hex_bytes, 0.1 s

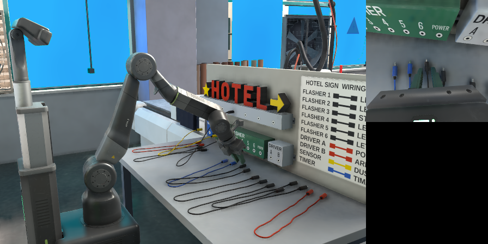R 232 482 1421, 43 82 38, 65 1 -76, 21. Base. Camera 1383, 0 21 98, 100 2 0

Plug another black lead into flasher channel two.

8087FC8757EF8037F3CEE800800800
